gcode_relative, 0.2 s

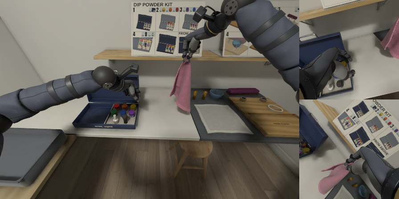R 623 -209 364, 16 5 -99, 93 31 17, 0, tips 12 40 125, 23 48 124, 7 52 127, -10 43 56, -22 42 51. L 583 24 186, 4 -44 -90, -100 -2 -3, 31, tips 16 -24 124, 24 -69 125, 6 -70 125, -10 -40 66, -21 -39 60. Base. Head -4 36. Camera 137 -6 498, 80 -6 -59, -7 -100 0

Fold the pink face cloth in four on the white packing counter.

T2 G91 G1 X2.7 Y-24.1 Z14.8 A-6.3 B0.8 C-4.6 S30.9
T2 M100 (thumb) -1.0 0.8 0.0
